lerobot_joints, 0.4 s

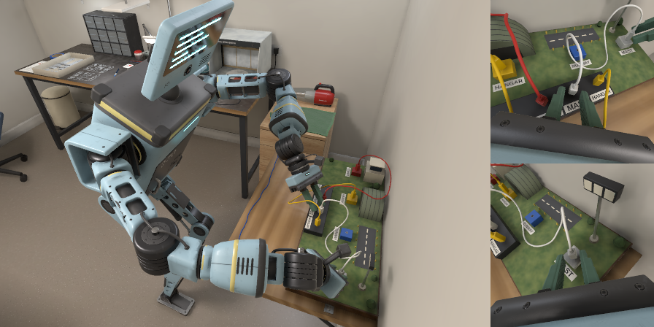R joints 116 37 -91 55 -58 53 -50, 736 -244 66, 40 58 -71, 83 -56 0, 27. L joints 128 19 -108 93 -123 45 62, 640 -16 65, 60 -36 -71, -52 -85 -1, 27. Torso joints 372. Base. Camera 690 -740 792, -30 72 -62, 93 37 -2
{"right_j1.pos": 116.1, "right_j2.pos": 37.4, "right_j3.pos": -90.6, "right_j4.pos": 55.3, "right_j5.pos": -57.8, "right_j6.pos": 52.9, "right_j7.pos": -50.4, "right_grip.pos": 24, "left_j1.pos": 128.0, "left_j2.pos": 18.8, "left_j3.pos": -107.9, "left_j4.pos": 92.7, "left_j5.pos": -122.8, "left_j6.pos": 45.4, "left_j7.pos": 61.5, "left_grip.pos": 24, "t1.pos": 371.7, "forward.pos": 0.0, "left.pos": 0.0, "turn_left.pos": 0.0}

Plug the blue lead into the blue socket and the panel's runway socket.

{"right_j1.pos": 126.4, "right_j2.pos": 42.0, "right_j3.pos": -96.6, "right_j4.pos": 64.5, "right_j5.pos": -65.7, "right_j6.pos": 63.4, "right_j7.pos": -43.3, "right_grip.pos": 24, "left_j1.pos": 138.6, "left_j2.pos": 22.6, "left_j3.pos": -108.9, "left_j4.pos": 98.6, "left_j5.pos": -100.6, "left_j6.pos": 54.0, "left_j7.pos": 42.3, "left_grip.pos": 24, "t1.pos": 372.7, "forward.pos": 0.2, "left.pos": 0.0, "turn_left.pos": 0.0}
